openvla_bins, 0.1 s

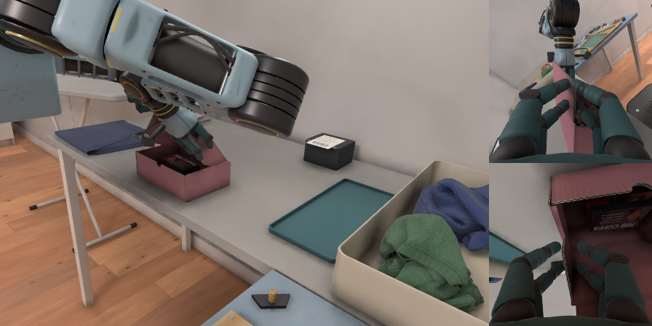R -108 -38 820, 38 56 73, -66 -39 65, 22, tips 19 -21 130, 19 17 130, -19 18 131, -19 -18 131. L -240 -159 884, 50 53 -68, -78 63 -9, 0, tips 19 6 130, 19 -7 130, -19 -8 131, -19 6 131. Base. Camera 404, 5 -93 -38

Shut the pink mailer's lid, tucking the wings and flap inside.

125 128 121 119 116 129 52 128 131 129 128 128 128 128 128 128 128 128 128 128 128 128 128 128 128 0 128 128 128 128 128 128 128 128 128 128 128 128 128 128 128
